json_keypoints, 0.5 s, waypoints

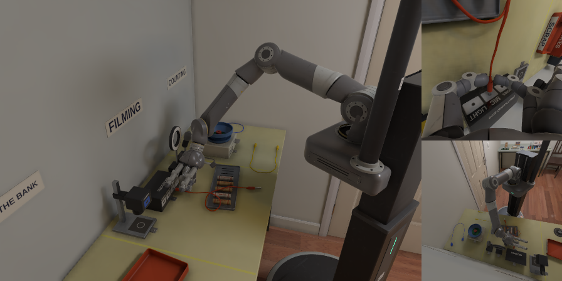R 489 462 39, -29 57 -77, -46 63 63, 9, tips 0 -18 158, 30 124 157, 0 14 160, -30 125 157. Base. Camera -378 960 834, 70 -52 -49, -60 -80 -1
{"arm": {"points": [524.0, 394.3, 132.1, 496.0, 453.1, 30.3, 482.8, 471.3, 48.6], "thumb": [0.0, -18.1, 158.4], "index": [30.3, 124.5, 157.0], "middle": [0.0, 14.2, 160.3], "ring": [-30.3, 124.5, 157.1]}, "base": [0.0, 0.0, 0.000]}

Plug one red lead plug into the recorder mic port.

{"arm": {"points": [524.0, 394.3, 132.0, 493.9, 456.0, 33.1, 484.8, 468.5, 45.7], "thumb": [0.0, -10.0, 157.6], "index": [30.3, 124.3, 157.0], "middle": [0.0, 6.4, 160.3], "ring": [-30.3, 124.9, 157.3]}, "base": [-0.1, 0.0, 0.000]}
